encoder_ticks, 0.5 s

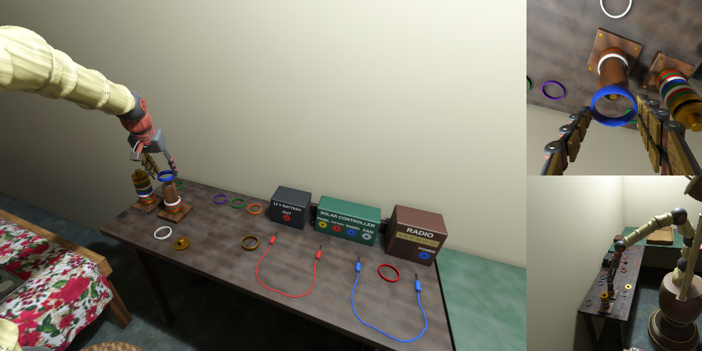R joints -46 1 26 92 -1 41 3, 466 450 199, 25 25 -94, -70 72 0, 58. Torso joints 62. Camera 197 -314 630, 60 60 -53, 70 -71 -1
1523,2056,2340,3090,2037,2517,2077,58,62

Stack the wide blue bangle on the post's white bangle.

1523,2072,2374,3110,2035,2448,2080,56,62
